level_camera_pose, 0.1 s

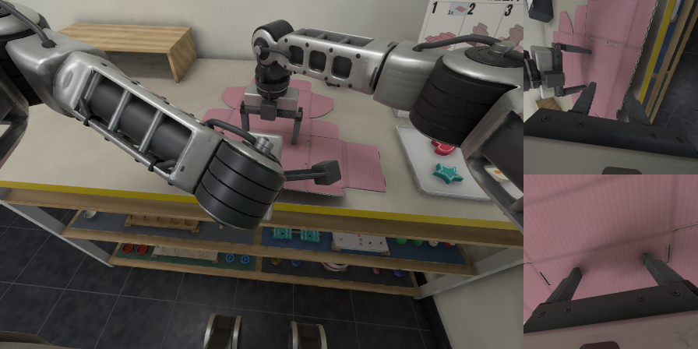R 21 347 420, 0 100 0, 98 0 -20, 110. L 12 295 255, 14 71 69, -15 70 -70, 51. Base. Head 5 50. Camera 362, 0 76 65, 100 0 0
R505587355500600500598500480110 L503574314514571569485570430051 B500500500 E500500

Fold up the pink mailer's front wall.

R505589355500600500598500480110 L503573316514571569485570431050 E501499
